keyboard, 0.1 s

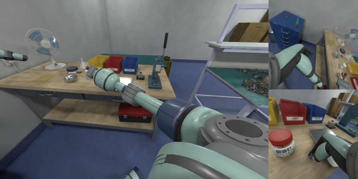R -236 417 654, -24 93 27, 76 1 65, 0, tips 15 38 125, 16 57 126, 6 43 74, -10 40 66. L -337 91 223, 14 57 81, 91 -39 13, 96, tips 15 12 123, 21 -106 124, 4 -106 125, -13 -107 122. Camera 433, 0 58 81, 100 -1 0

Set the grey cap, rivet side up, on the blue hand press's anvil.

R> thumb 0 1 0 index 0 -1 0
